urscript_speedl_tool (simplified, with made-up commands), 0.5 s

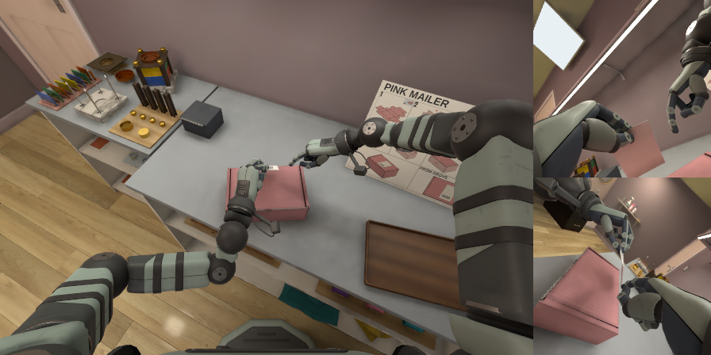R 122 568 438, -21 98 -3, -93 -20 30, 0, tips 27 66 80, 24 92 102, 5 34 54, -8 31 49. L -8 524 400, 39 48 79, 11 82 -56, 0, tips 12 -35 104, 19 -42 105, 6 -44 104, -8 -37 47. Base. Head 0 54. Camera 709, 0 81 58, 100 0 0

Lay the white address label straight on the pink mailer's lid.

right: speedl(in_tool([-0.001, -0.001, -0.001, 0.00, 0.00, 0.00]), a=5)
right: rq_move(255)
right: set_thumb([0.000, 0.000, 0.000])
right: set_index([0.000, 0.000, 0.000])
right: set_middle([0.000, 0.000, 0.000])
right: set_ring([0.000, 0.000, 0.000])
left: speedl(in_tool([0.009, 0.000, 0.003, 0.00, -0.01, -0.01]), a=5)
left: rq_move(253)
left: set_thumb([0.000, 0.000, 0.000])
left: set_index([0.000, 0.000, 0.000])
left: set_middle([0.000, 0.000, 0.000])
left: set_ring([0.000, 0.000, 0.000])
set_base([0.000, 0.000, 0.000])
set_head([0.00, 0.00])
